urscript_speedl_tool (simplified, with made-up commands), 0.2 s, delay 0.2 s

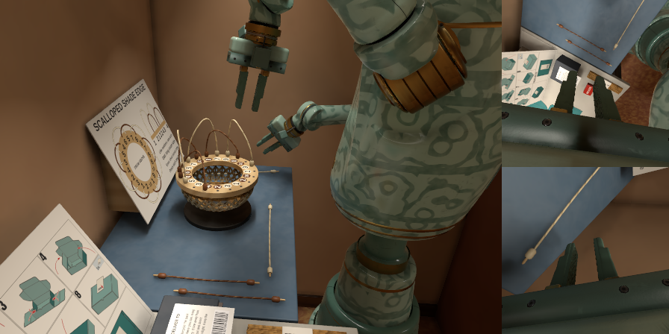R 58 547 1223, -68 67 32, -66 -74 14, 24. L 0 248 767, -18 97 -15, 97 20 13, 24. Base. Camera 651, 1 46 89, 100 -3 0

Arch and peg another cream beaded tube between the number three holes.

right: speedl(in_tool([0.028, 0.048, 0.062, -0.11, 0.11, -0.69]), a=5)
right: rq_move(199)
left: speedl(in_tool([-0.004, -0.003, -0.001, 0.02, -0.02, 0.01]), a=5)
left: rq_move(200)
set_base([0.000, 0.000, 0.00])
